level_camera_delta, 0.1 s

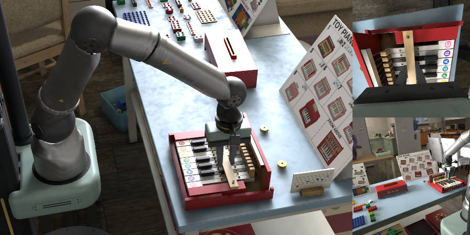R 124 997 1056, -1 100 0, -98 -1 -17, 21. Base. Camera 1059, -1 63 78, 100 1 0

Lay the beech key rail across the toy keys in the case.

R500500500500500500514 B500500500
